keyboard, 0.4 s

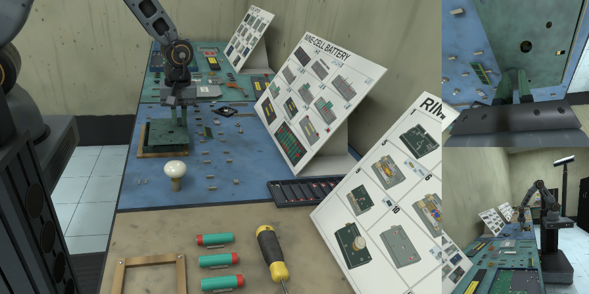R -103 366 762, 0 100 1, -99 0 -15, 14. Base. Camera 1225, 2 51 86, 100 -4 0

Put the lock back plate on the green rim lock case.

> a17 f1 w15 x13
